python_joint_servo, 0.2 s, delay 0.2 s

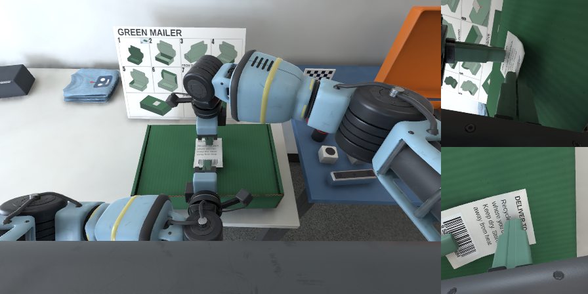R joints 95 3 -89 69 77 -85 -25, 517 32 894, 1 0 -100, 100 2 1, 0. L joints 62 20 -94 118 -27 -100 0, 434 34 893, 93 2 -36, -36 0 -93, 0. Torso joints 469. Base. Head 0 54. Camera 145 0 1378, 58 0 -81, 0 -100 0
right.servo_j([1.663, 0.044, -1.560, 1.196, 1.351, -1.481, -0.429])
right.gripper.move(0.000)
left.servo_j([1.083, 0.349, -1.637, 2.054, -0.463, -1.739, -0.002])
left.gripper.move(0.000)
torso.move(0.469)
base.move(0.000, 0.000, 0.000)
head.move(0.001, 0.947)

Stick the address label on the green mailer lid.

right.servo_j([1.656, 0.043, -1.562, 1.191, 1.346, -1.474, -0.431])
head.move(0.001, 0.944)
